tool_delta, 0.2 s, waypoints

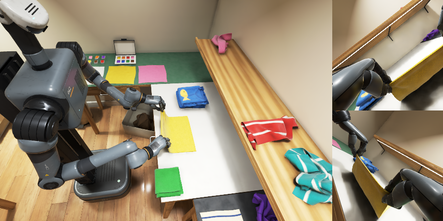R 32 817 435, 43 82 36, 62 -57 54, 0, tips 17 35 124, 24 50 125, 6 52 125, -13 48 121. L 13 807 674, 52 86 -1, -86 52 1, 0, tips 13 -37 124, 24 -48 124, 6 -51 126, -13 -48 121. Base. Camera 1721, 4 77 64, 100 -5 0

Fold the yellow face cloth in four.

R488519502512502497500t506540479i498476487m500486493r500500500 L496482504490500500500t510461479i498522489m500515492r500500500 B500500500
